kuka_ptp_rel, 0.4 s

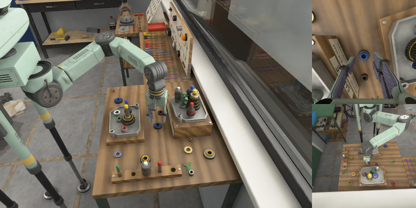R joints -46 103 86 109 77 89 47, 685 -78 56, -1 0 -100, -94 34 0, 48. Torso joints 618. Base. Camera 602 -745 708, 9 76 -65, 99 -15 -3

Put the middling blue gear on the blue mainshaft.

PTP_REL {A1 0.02, A2 -0.45, A3 0.64, A4 0.25, A5 0.65, A6 -0.50, A7 -0.13}
